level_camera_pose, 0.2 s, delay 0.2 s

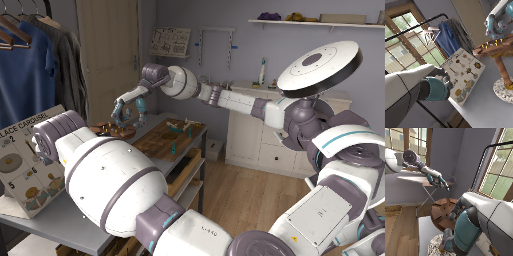R -214 389 943, 4 91 -42, -83 -21 -51, 14, tips 26 33 134, 26 80 135, 9 56 78. L -367 405 667, -24 94 24, 65 33 -68, 0, tips 45 -96 117, 40 -136 150, 7 -49 81. Base. Camera 1469, 1 37 93, 100 -4 0
R446597486504591458417479449014t500500500i500500500m500500500 L408601417476594524565533432000t500500500i500500500m500500500 B500500500

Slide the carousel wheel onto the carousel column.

R446600486504591458417479449000t501518492i503482490
